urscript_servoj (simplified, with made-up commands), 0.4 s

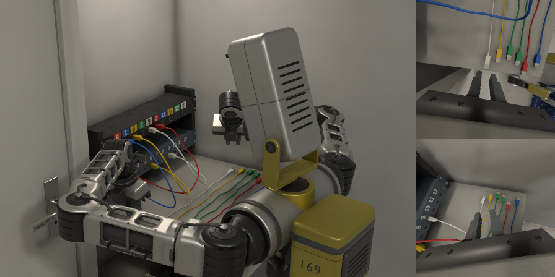R joints 98 62 -81 110 58 -112 95, 471 -387 160, 34 -55 -77, -85 -53 0, 20. L joints 95 24 -89 87 100 -81 -26, 480 30 69, 1 -24 -97, -100 -3 0, 18. Torso joints 324. Base. Camera -525 983 832, 58 -73 -37, -78 -63 0
right: servoj([1.7073, 1.0766, -1.4211, 1.9283, 1.0136, -1.9528, 1.6624])
right: rq_move(209)
left: servoj([1.6559, 0.4229, -1.5466, 1.5124, 1.7502, -1.4145, -0.4492])
left: rq_move(212)
set_torso([0.324])
set_base([0.000, 0.000, 0.0000])

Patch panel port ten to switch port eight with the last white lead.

right: servoj([1.5547, 1.0111, -1.5232, 1.6635, 0.9240, -1.9112, 1.9325])
left: servoj([1.6535, 0.4232, -1.5481, 1.5111, 1.7490, -1.4126, -0.4513])
set_torso([0.325])
